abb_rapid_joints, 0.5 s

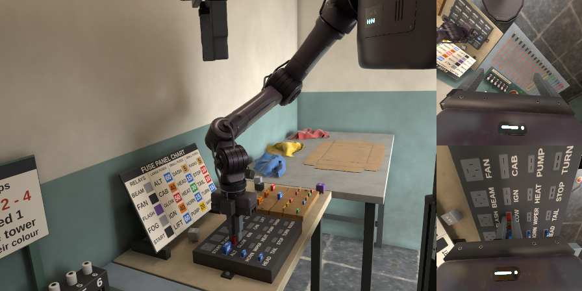R joints 31 28 -58 72 -65 -44 55, 431 -153 55, 0 0 -100, -80 61 0, 8. L joints 132 23 -121 95 -75 37 156, 500 116 515, 0 0 -100, 0 100 0, 110. Torso joints 928. Base. Camera 578 645 498, -14 -96 -24, -99 16 -5
T_ROB_R: MoveAbsJ [30.9,28.0,-58.0,71.9,-64.8,-44.2,55.5], vmax, fine, tool0;
T_ROB_R: g_MoveTo 7.6;
T_ROB_L: MoveAbsJ [132.3,22.8,-120.7,94.8,-75.2,37.2,156.2], vmax, fine, tool0;
T_ROB_L: g_MoveTo 110.0;
Set_torso [927.9];
Set_base [0.0,0.0,0.0];

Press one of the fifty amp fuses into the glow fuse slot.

T_ROB_R: MoveAbsJ [30.9,28.0,-58.0,71.8,-64.6,-44.3,55.4], vmax, fine, tool0;
T_ROB_R: g_MoveTo 19.6;
T_ROB_L: MoveAbsJ [132.3,23.0,-120.6,95.0,-75.2,37.1,156.3], vmax, fine, tool0;
Set_base [0.0,0.1,0.0];
